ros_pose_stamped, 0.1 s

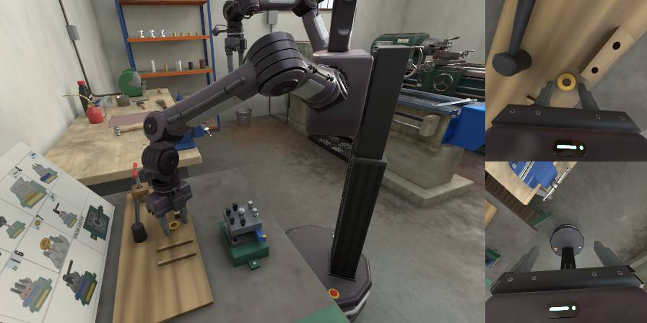R 443 -20 358, 0 0 -100, 0 -100 0, 110. L 419 561 22, 0 0 -100, -34 -94 0, 50. Base. Camera 60 961 481, 31 -83 -47, -94 -34 -3
right_pose: {position: {x: 0.4432, y: -0.0198, z: 0.3581}, orientation: {x: 1.000, y: 0.000, z: -0.001, w: 0.001}}
right_gripper: {position: 0.1100}
left_pose: {position: {x: 0.4191, y: 0.5615, z: 0.0220}, orientation: {x: 0.985, y: -0.171, z: 0.000, w: 0.001}}
left_gripper: {position: 0.0496}
base: {forward: 0.0000, left: 0.0000, turn_left: 0.000}

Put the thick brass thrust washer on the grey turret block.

right_pose: {position: {x: 0.4436, y: -0.0194, z: 0.3579}, orientation: {x: 1.000, y: 0.000, z: -0.001, w: 0.002}}
left_pose: {position: {x: 0.4188, y: 0.5614, z: 0.0216}, orientation: {x: 0.985, y: -0.171, z: 0.000, w: 0.002}}
left_gripper: {position: 0.0096}
